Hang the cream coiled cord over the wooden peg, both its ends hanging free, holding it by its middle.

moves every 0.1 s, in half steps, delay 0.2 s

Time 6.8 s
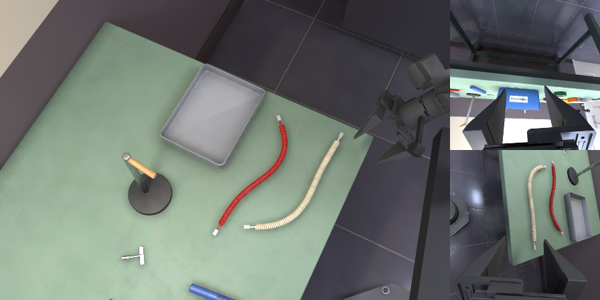C568 R567774362434574487436454562075 L526771206425561525474508404075

hold
R497500497506492500500
R493502487521466502500
R484504469551418507500
R473508451589356517500
R461514446625292532500
R453522448653240552500
R441528454663206571500
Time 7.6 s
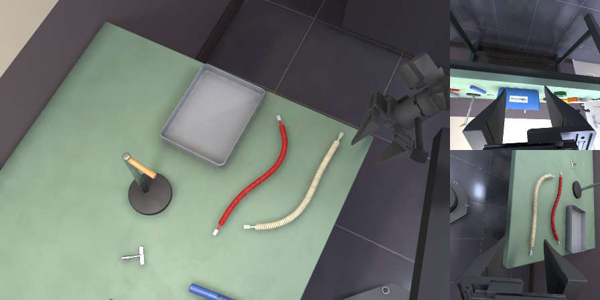C568 R564774359435574481426445537075 L526771206425561525474508404075

R426526458657196585500
R416520456637210585500
R420514460609250576500
R443510469578312555500
R472510488549378533500
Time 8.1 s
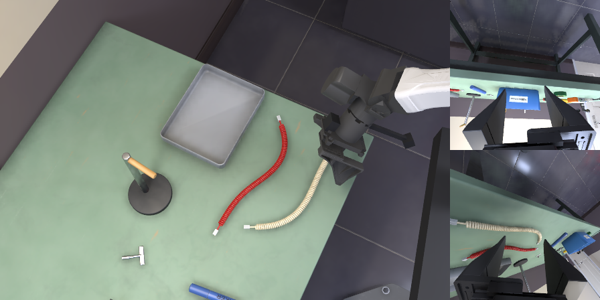C568 R547774347454579459512460409075 L526771206425561525474508404075

hold
hold
hold
R491522506506490500471
R479536504504496501500
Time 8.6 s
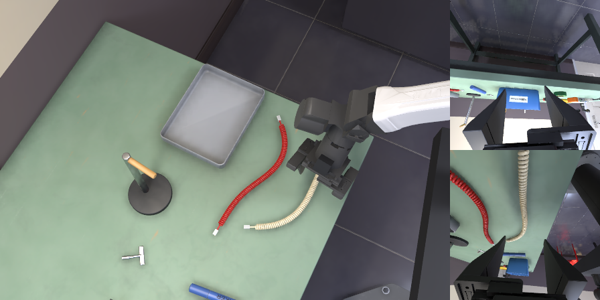C568 R539774342468583454581499441075 L526771206425561525474508404075

R465548506504496504500
R453552509505494509500
R460558505
R475564500506494506500
R490566493504494501500
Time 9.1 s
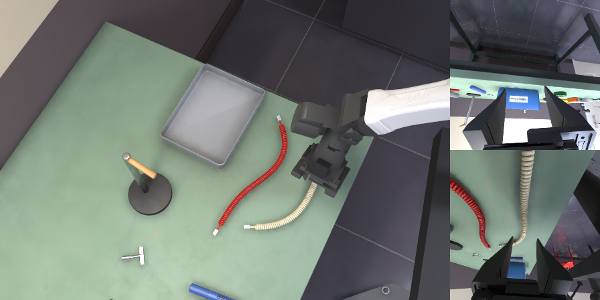C568 R539779342470583454583498444046 L526771206425561525474508404075

R507570487503496494500
R520566486500498489500
R520552486500500489500
R513536490
hold
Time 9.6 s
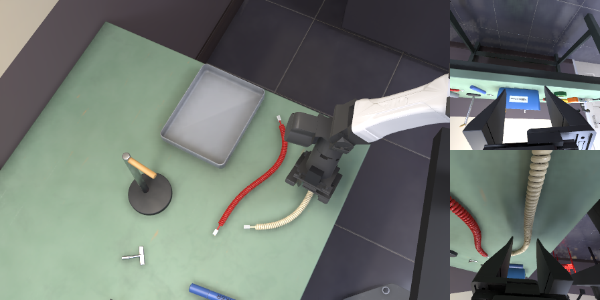C568 R537789342471584453584498445046 L526771206425561525474508404075

hold
R511530492501500496463
hold
R510530493
hold
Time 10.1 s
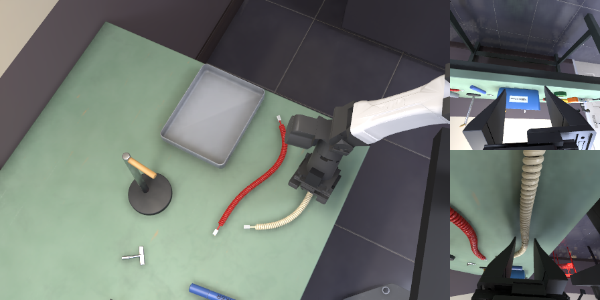C568 R538789341472584453583496444025 L526771206425561525474508404075

hold
hold
R509530495504498496495
R509530495504498496504
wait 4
R509496497501500496500
R504458499500502494500
R496416496496504501500
R486374494491508508500
R472338494490510521500
R468320492485514528500
R475324491485514528500
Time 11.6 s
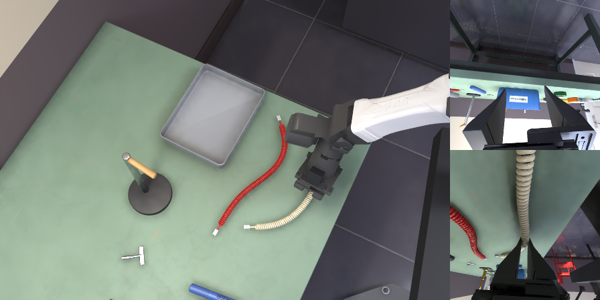C568 R538785341473584452582495444012 L526771206425561525474508404075

R485336493483514525500
R492342497484516524500
R493342498485516525500
R480338494487516529500
R461338491488514534500
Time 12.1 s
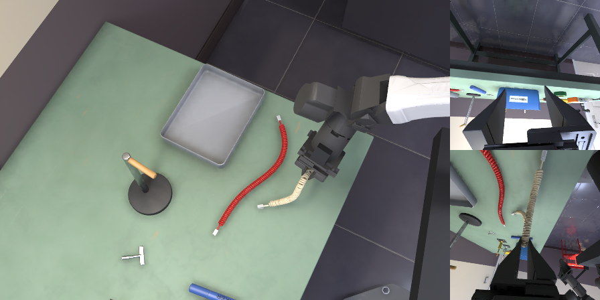C568 R531757341455575451579508439012 L526771206425561525474508404075

R424354487491514537500
R391378485494516537500
R365410481494516537500
R339442477495516538500
R328468480495518535500
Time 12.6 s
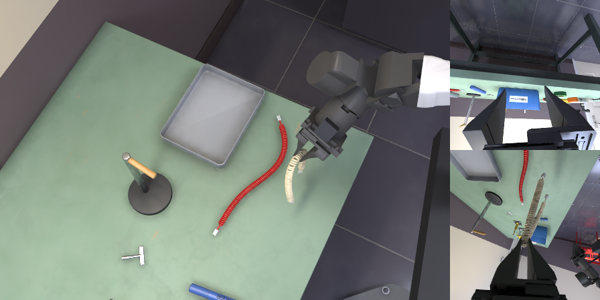C568 R524733341438563453571519432012 L526771206425561525474508404075

R331480483494520534500
R332476484494520537500
R333464480494518542500
R336462474494518542500
R342466472492516541500
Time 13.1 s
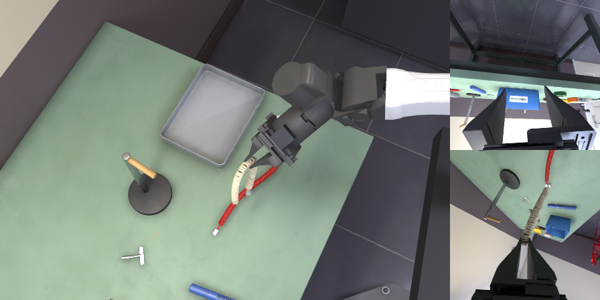C568 R500729336427551455563526427012 L526771206425561525474508404075

R353476469494514537500
R368482472492512532500
R389486477494512528500
R410486484
R437484489
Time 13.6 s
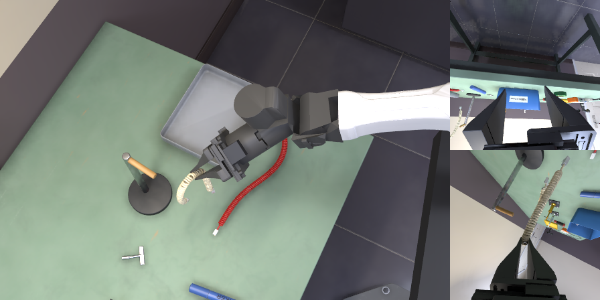C568 R476728331417537459553534422012 L526771206425561525474508404075

hold
R470480495498504513500
hold
hold
hold
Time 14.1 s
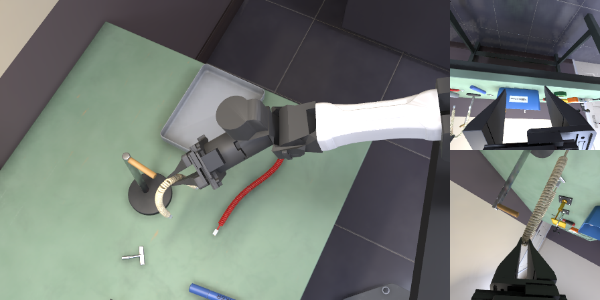C568 R467728329413531461549535420012 L526771206425561525474508404075

hold
hold
hold
R482492495
hold
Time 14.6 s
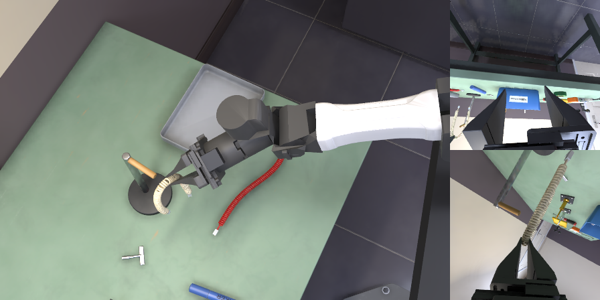C568 R466727329413530461548536420012 L526771206425561525474508404075

hold
hold
hold
R477502505499500501500
R474512516499496496500
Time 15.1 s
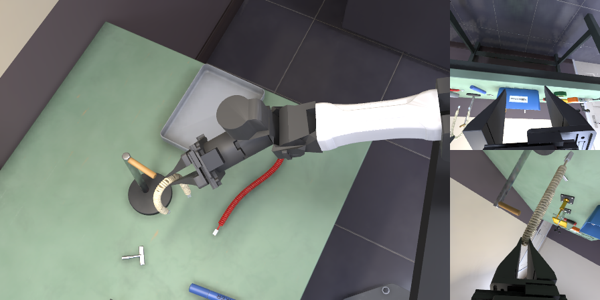C568 R466727329413530461548536420012 L526771206425561525474508404075

R468524528499496493500
R470540535499494487500
R469550546
R464552552
R457544553499496493500
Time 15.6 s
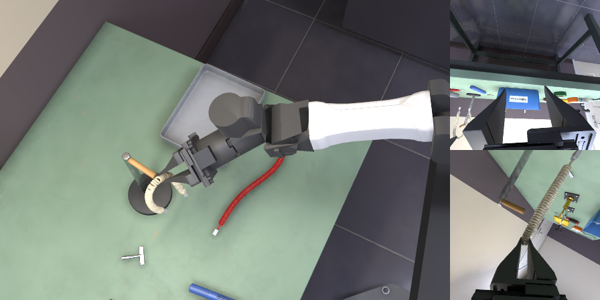C568 R462726331413528460548536420012 L526771206425561525474508404075

R452538549500496497500
R460548539499496499500
R473564529
R487576518499496493500
R494574511
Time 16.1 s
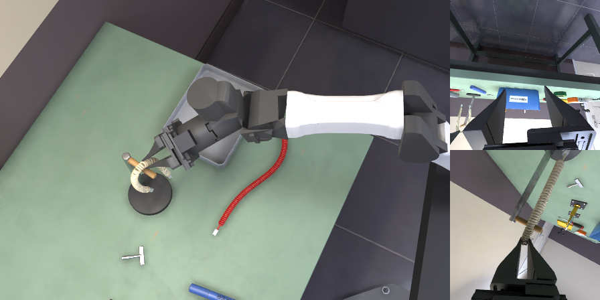C568 R454730340413529461548535420012 L526771206425561525474508404075

R496558507
hold
hold
hold
hold
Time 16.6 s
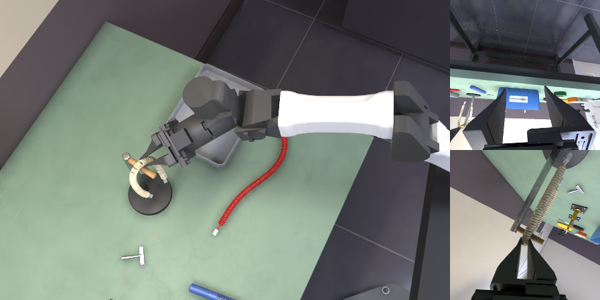C568 R453735342413530460549534420012 L526771206425561525474508404075

hold
hold
hold
R500550503500498494511
hold
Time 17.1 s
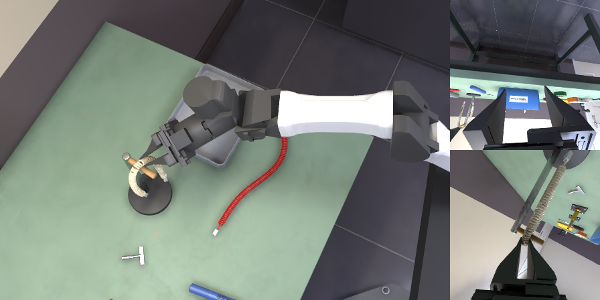C568 R453735342413529460549535420012 L526771206425561525474508404075

hold
hold
R501548496
R504514496500496497500
R506468497500498506500
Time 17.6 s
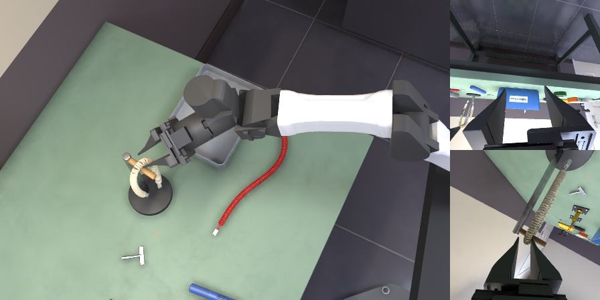C568 R452735343413529460548536420023 L526771206425561525474508404075

R521450502503496506500
R544448508504494501511
R582448516509494489500
R621450525512494475513
R646454539515496461500
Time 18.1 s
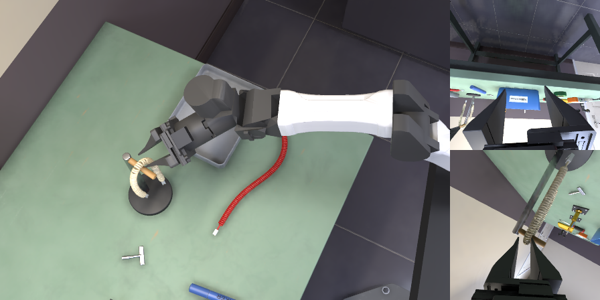C568 R453735343413529461548536420032 L526771206425561525474508404075

R659460555518500455500
R643458562518502461500
R616458557516504471500
R583470543515504480500
R553478524
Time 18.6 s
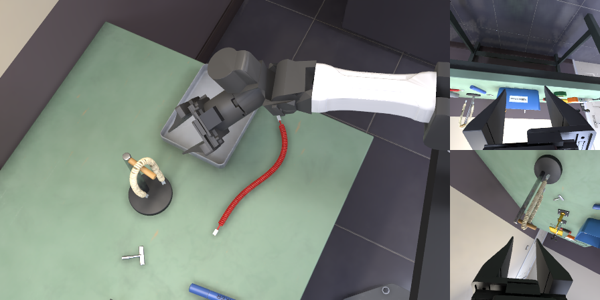C568 R472726350418544463553534423045 L526771206425561525474508404075

R532476513
hold
hold
hold
hold
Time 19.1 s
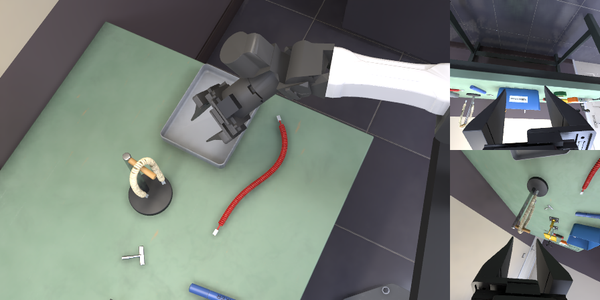C568 R480727354423554466556531423045 L526771206425561525474508404075

hold
hold
hold
hold
hold
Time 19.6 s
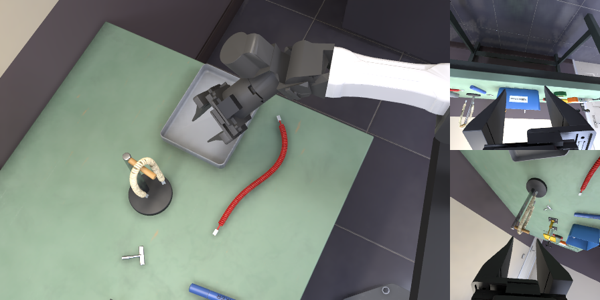C568 R481727354423554466556531423045 L526771206425561525474508404075

hold
hold
hold
hold
hold
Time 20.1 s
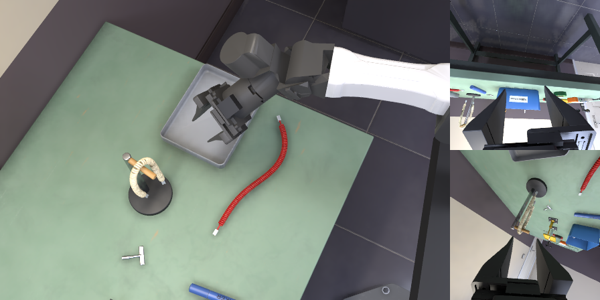C568 R481727354423554466556531423045 L526771206425561525474508404075

done
